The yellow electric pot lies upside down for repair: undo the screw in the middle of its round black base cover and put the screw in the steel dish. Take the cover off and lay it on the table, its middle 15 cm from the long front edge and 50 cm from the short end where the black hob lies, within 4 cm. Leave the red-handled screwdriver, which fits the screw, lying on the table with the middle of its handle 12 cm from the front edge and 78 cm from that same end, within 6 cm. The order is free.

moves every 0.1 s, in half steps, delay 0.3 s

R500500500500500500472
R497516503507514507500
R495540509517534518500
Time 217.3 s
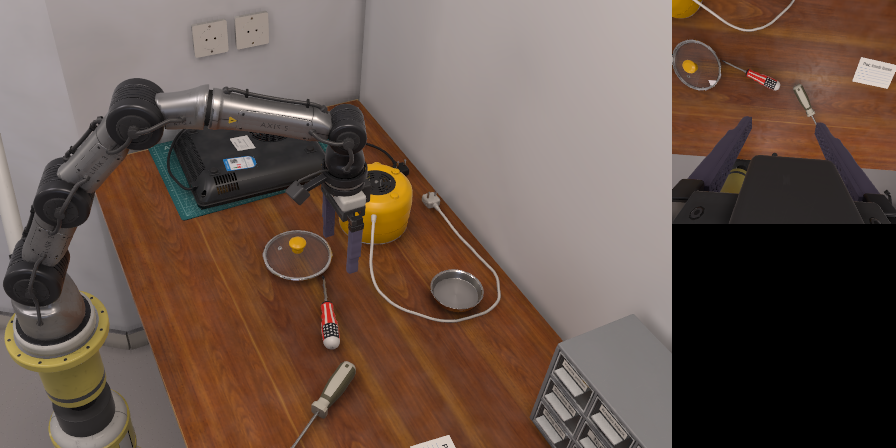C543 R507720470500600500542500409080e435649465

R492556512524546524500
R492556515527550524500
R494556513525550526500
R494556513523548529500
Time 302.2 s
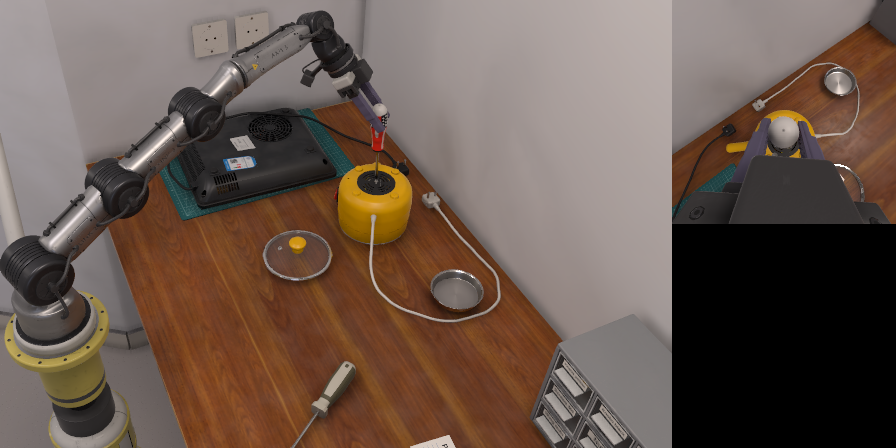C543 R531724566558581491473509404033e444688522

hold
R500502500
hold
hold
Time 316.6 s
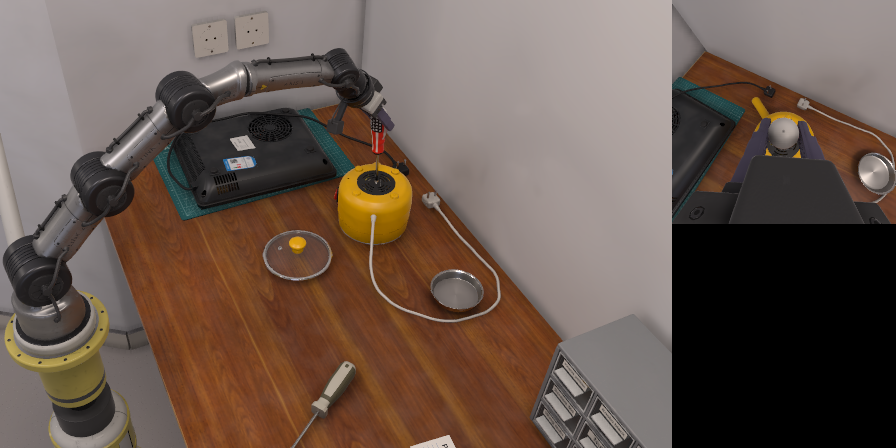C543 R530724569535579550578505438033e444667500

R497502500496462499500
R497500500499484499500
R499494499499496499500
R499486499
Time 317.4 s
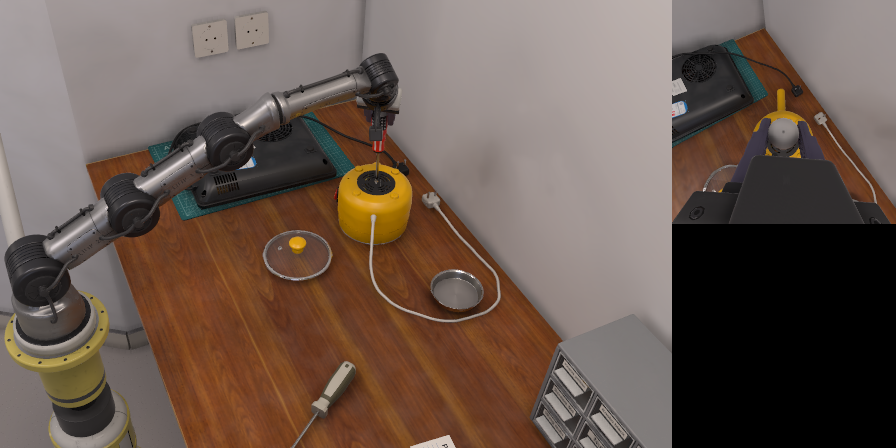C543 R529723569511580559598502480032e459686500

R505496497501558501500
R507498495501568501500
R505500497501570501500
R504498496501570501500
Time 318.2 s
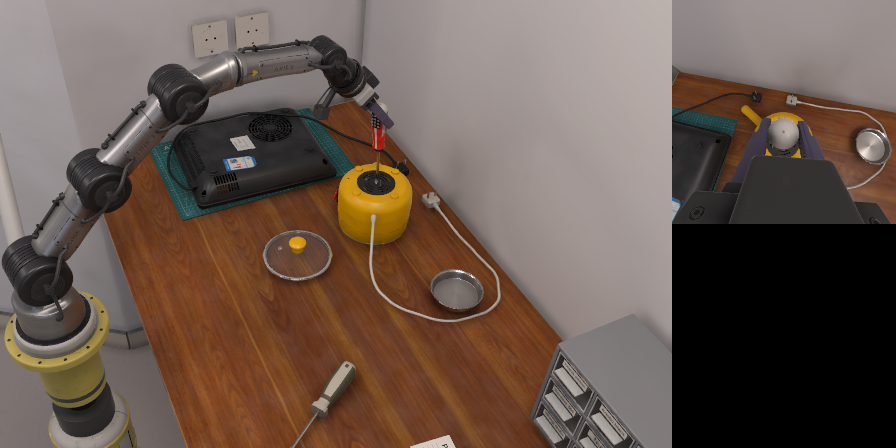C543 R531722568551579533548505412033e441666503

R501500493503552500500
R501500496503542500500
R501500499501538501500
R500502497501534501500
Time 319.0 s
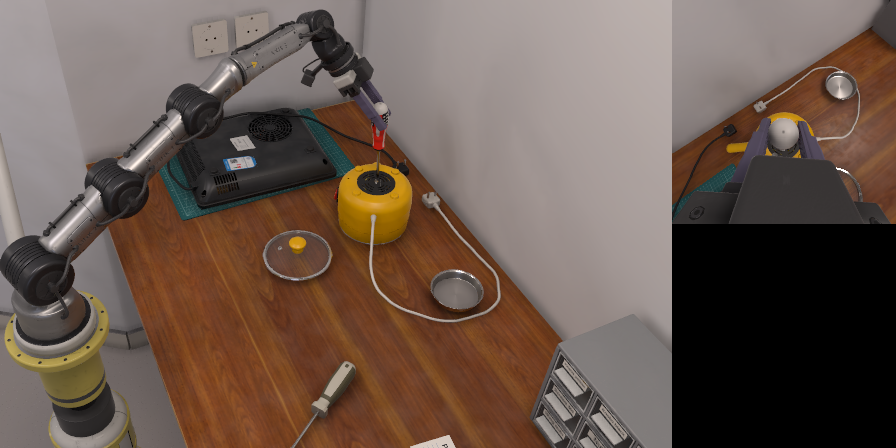C543 R531722566559580491474509404032e443686521

R501506501
R500504500
hold
hold
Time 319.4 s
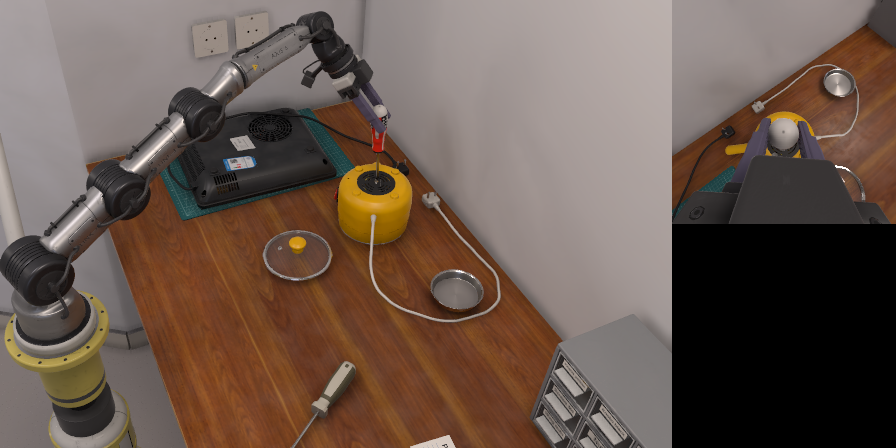C543 R531724566559580490472508404032e444689522

R503496500
R500490500
hold
R496494499
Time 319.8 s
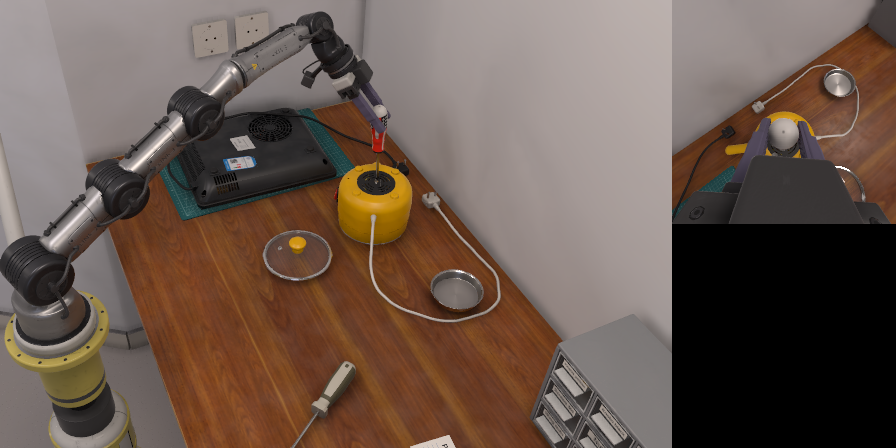C543 R531724566559580490472509404032e444688522

R497500500
R499500501
R500506500
R500506500
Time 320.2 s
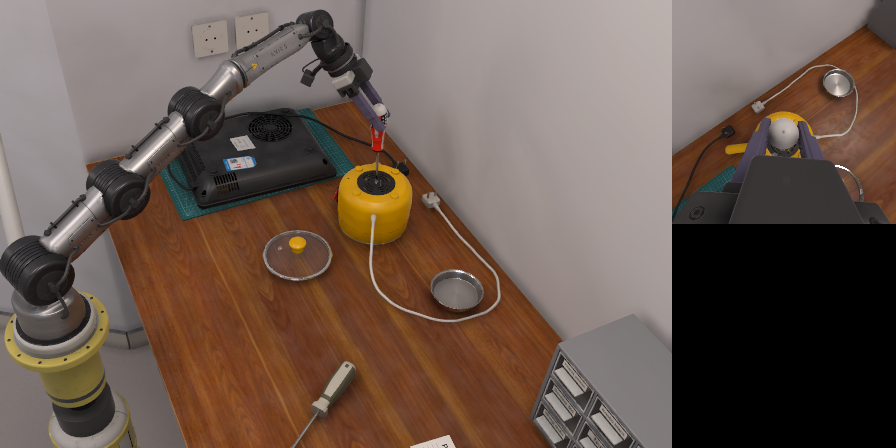C543 R531722566559580490472508404032e444689522

R500506500
R500504500
hold
hold
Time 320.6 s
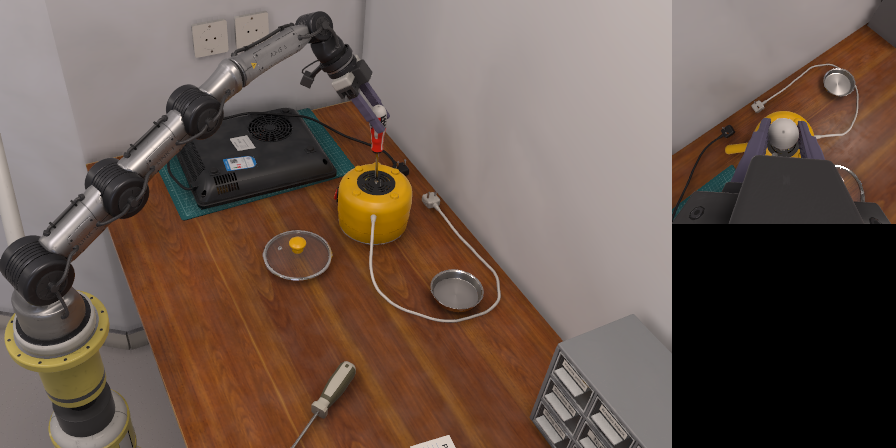C543 R531724566559580490472508404032e443687522

hold
R503500503500478500500
R502502504499458499500
R500502503499450499500
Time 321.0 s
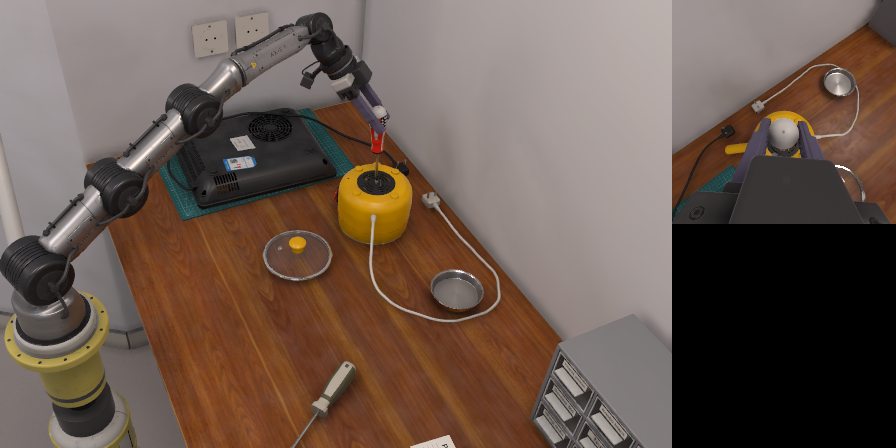C543 R531724566559580490472509404032e443687522

R499502504499442499500
R497502506497434500500
R496504507496432499500
R495504506496436499500
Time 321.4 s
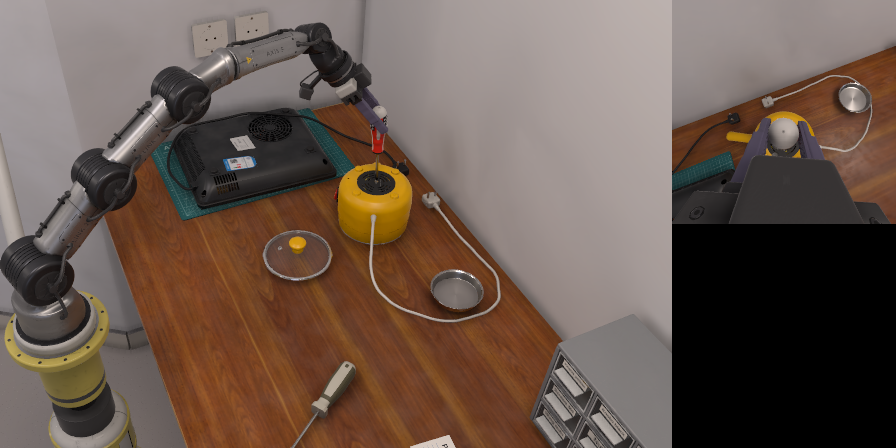C543 R531724567560580508503508400033e440674514

R496504504496436499500
R495504503494434500500
R495504503494432500500
R493504502494428497500
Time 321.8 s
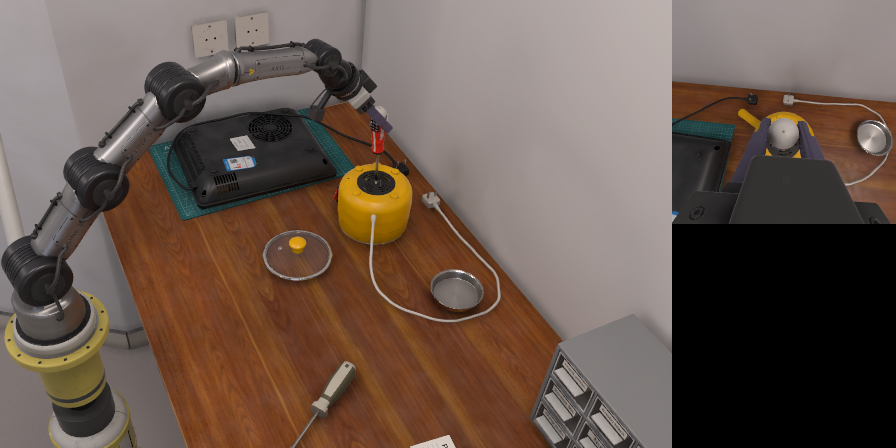C543 R531724568551579535550506414033e440666504

R493504502494430497500
R495504503494434497500
R494502500497442497500
R496500499499466499500
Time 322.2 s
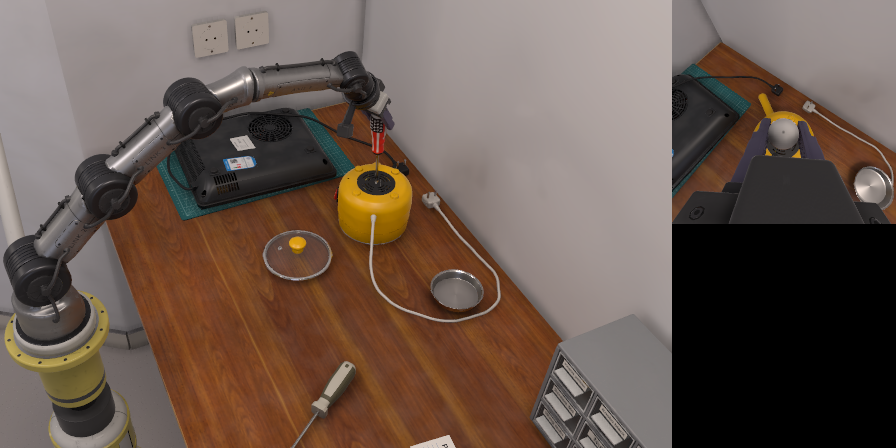C543 R530724569528579554587504450033e447670499

R497498500
R497490500
R500482500499506499500
R504486501500524500500
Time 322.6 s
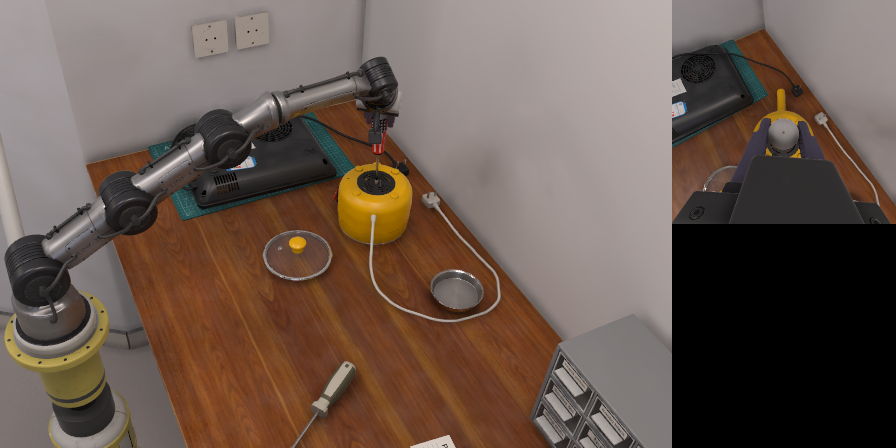C543 R529724569510580560598502481033e458685499

R504494501501542501500
R504498498501552501500
R504498498501560501500
R505498497501568501500
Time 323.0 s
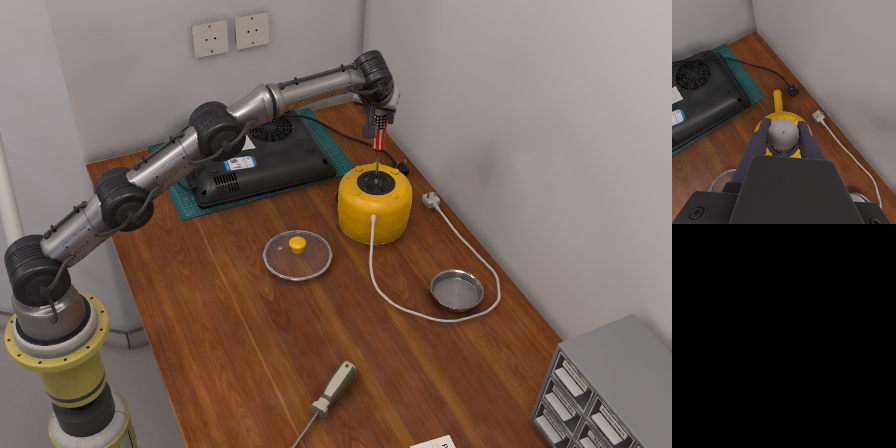C543 R529722569517580558595503469032e456681499

R504498496501570501500
R504498496503570503500
R504498496504570501500
R504500493504570501500
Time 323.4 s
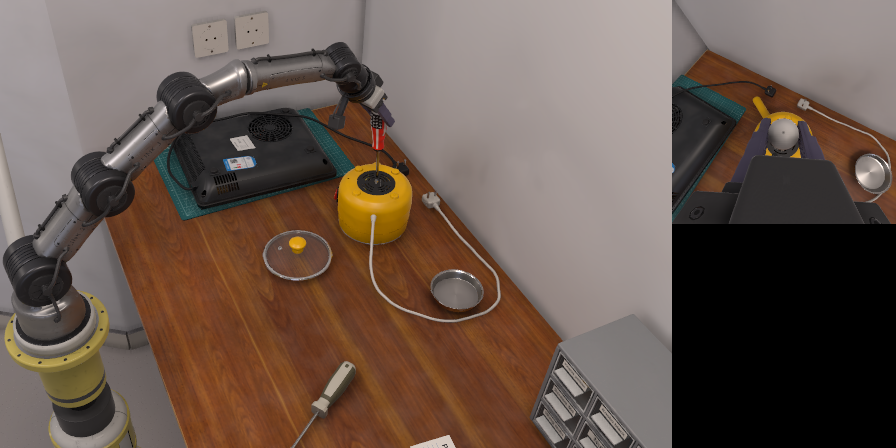C543 R530722569541580545571504429032e445668500

R504500493503572503500
R504498493503568503500
R501500493501556501500
R500500494501546501500
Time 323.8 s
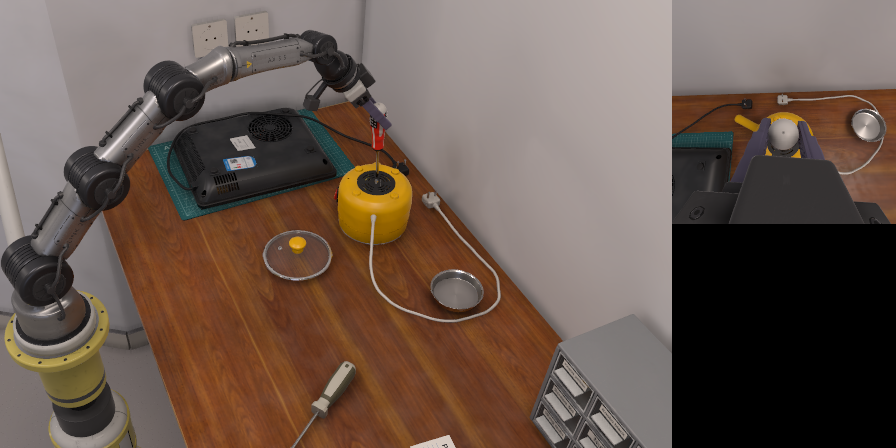C543 R531722568557579521526507404032e439667507

R500500497501542501500
R500502497501536501500
R499506499500520500500
R500508500
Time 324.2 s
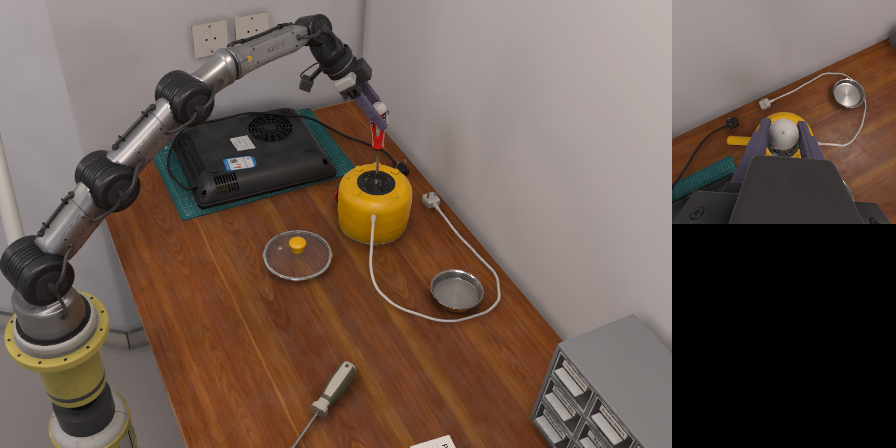C543 R531721567560580498485508401032e441677516

R503506500
R501508499
R500506500
R500504500
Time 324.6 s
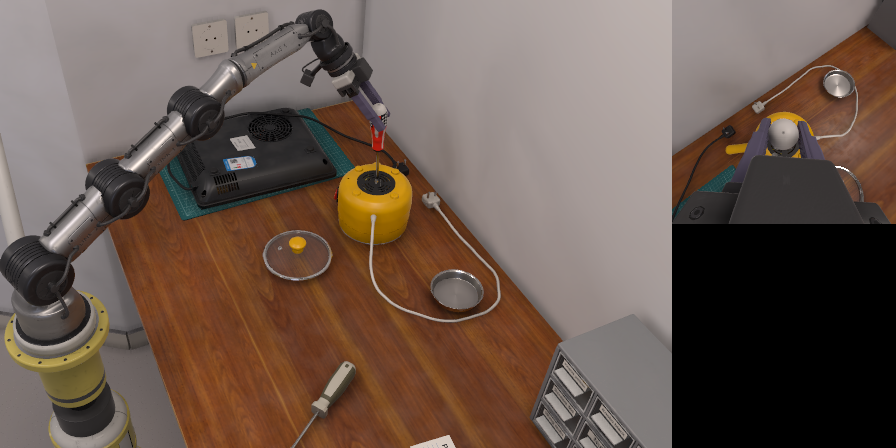C543 R531723566559580490473508404032e444688522

hold
hold
R499502501501500501500
hold
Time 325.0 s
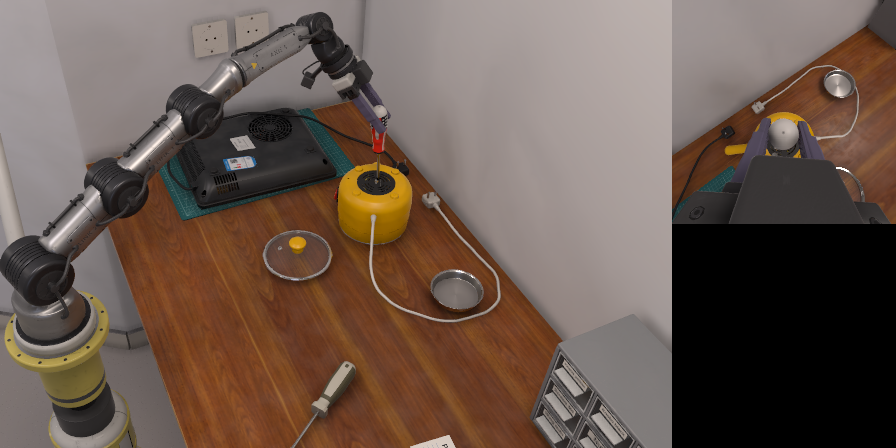C543 R531724566559580490473508404032e443687522

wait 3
R497500500
hold
hold
R497492500
R499486499
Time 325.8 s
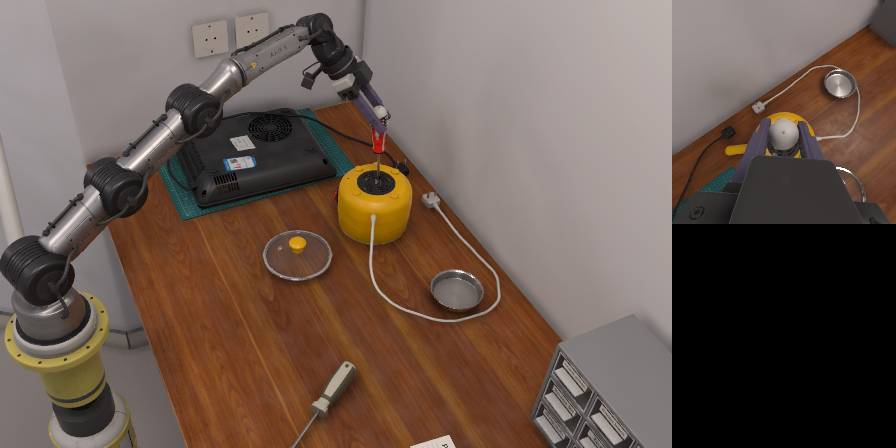C543 R531724566560580491473509404032e443687521

R499488499
R497494497
R496498499
R497500500
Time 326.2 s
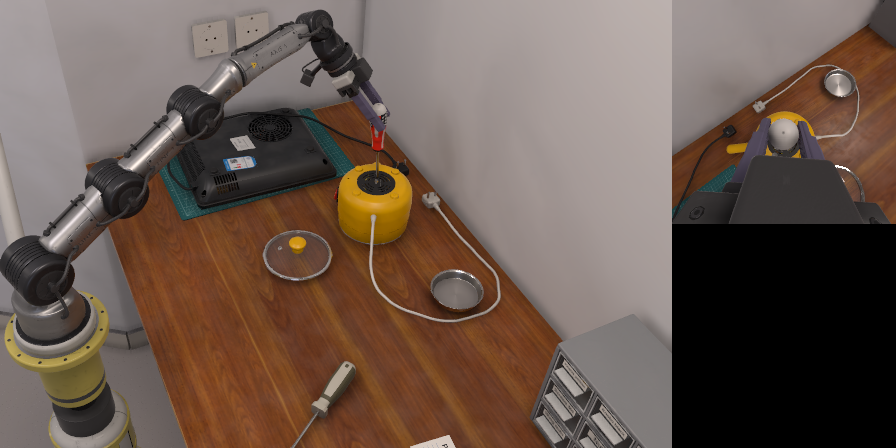C543 R531722566559580491473509404032e443688522

hold
hold
hold
hold
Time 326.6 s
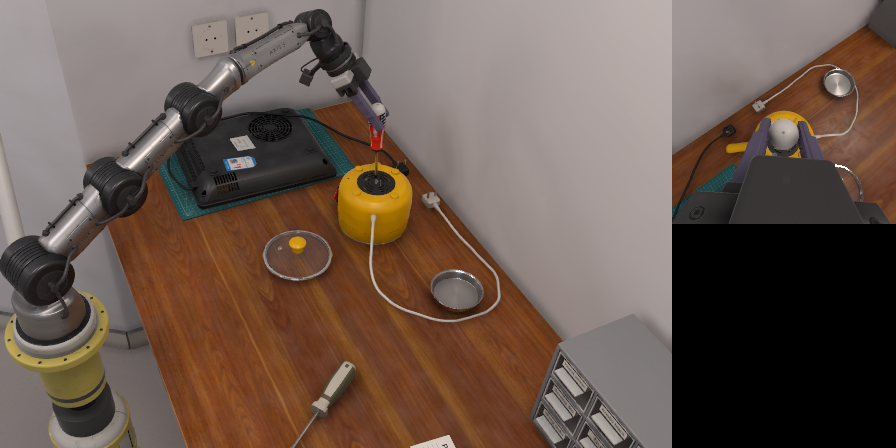C543 R530722566559580491473509404032e443686521

hold
R503498500
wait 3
R497504500499500499500
R497508500
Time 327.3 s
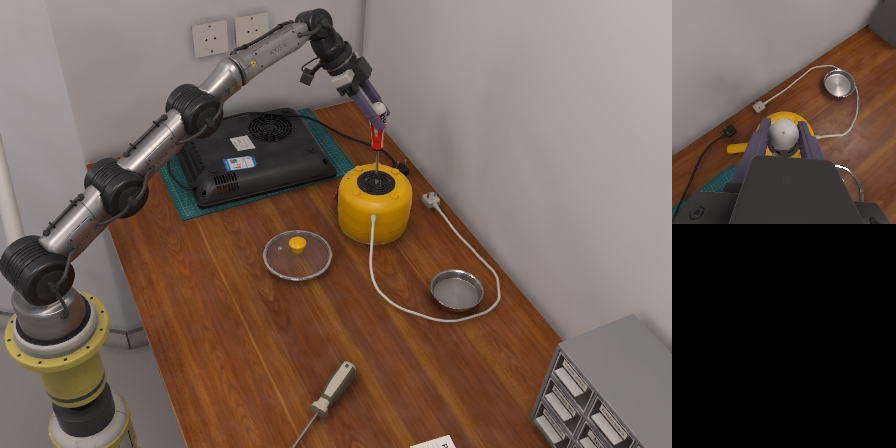C543 R531722566559580491473509404032e443687522

R497506500
hold
R500504500
R501508501
R500506500
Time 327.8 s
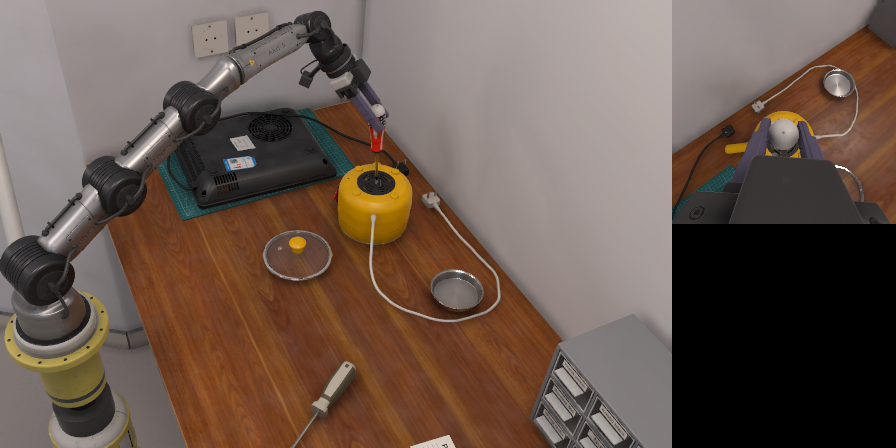C543 R530723566559580490473508404032e442685521

hold
hold
R503506503499474501500
R503508505497450500500
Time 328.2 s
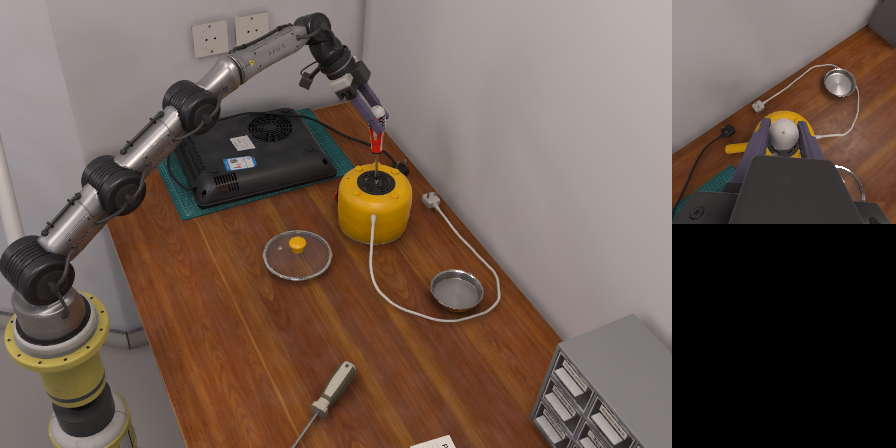C543 R530724566559580491473509404032e442684521

R502510504497438500500
R497510506496432499500
R497510506496430499500
R497510506494432500500
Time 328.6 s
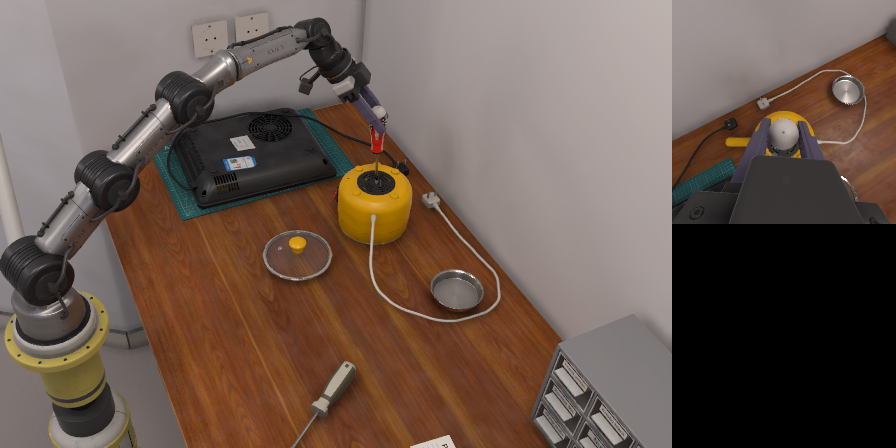C543 R531724567560580501491508401033e440676516

R496510504494434500500
R495510503494436500500
R495510503494434500500
R495510503493430499500
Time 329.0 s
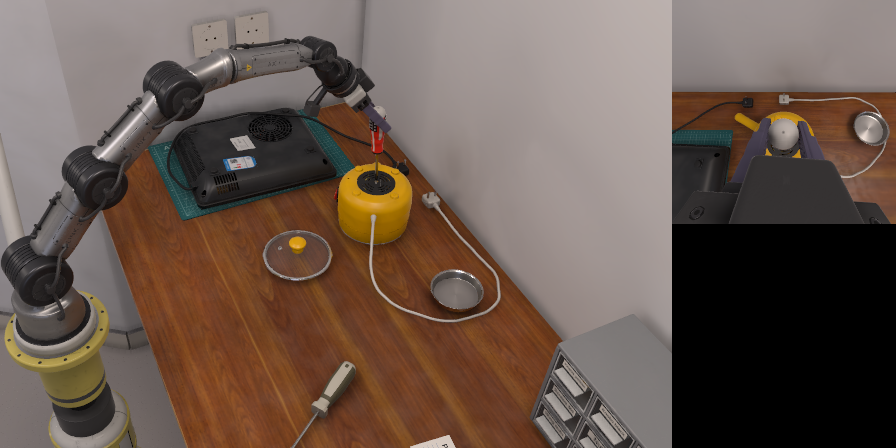C543 R530724568554579530542506409033e439666505

R493510502493430499500
R495510503494432497500
R495510503494436497500
R496508502496456499500
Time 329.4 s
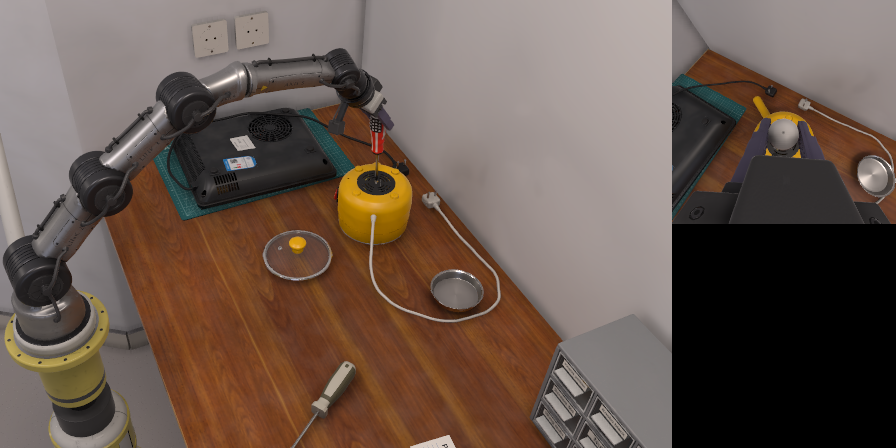C543 R530724569534579551580504440033e446669499

R497506500499482499500
R497500500
R500492500
R501490501500516500500
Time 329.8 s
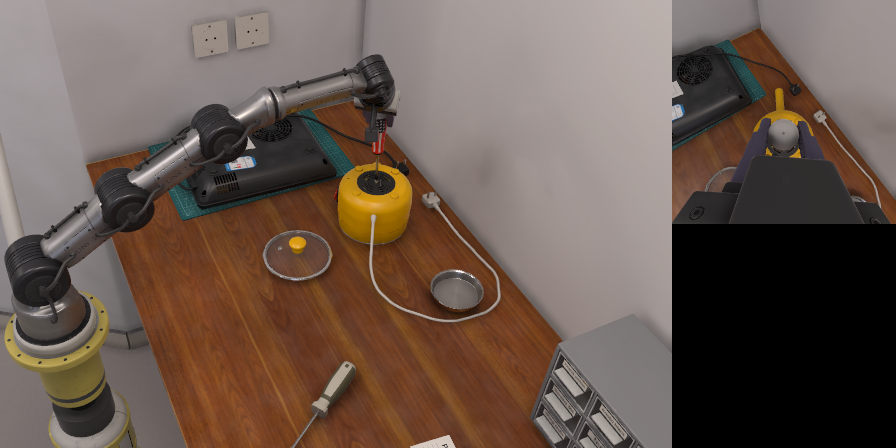C543 R529724569511580559598502479033e457684500

R503492503501540501500
R503494500501552501500
R504498498501560501500
R505498497501568501500
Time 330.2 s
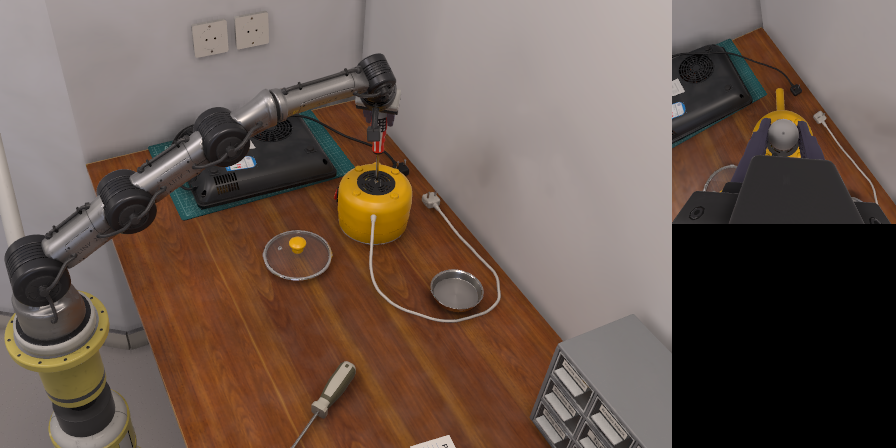C543 R529723569513580558597502476032e456682499

R504498496501570501500
R504498496504570501500
R504498496504568501500
R505498494503570503500
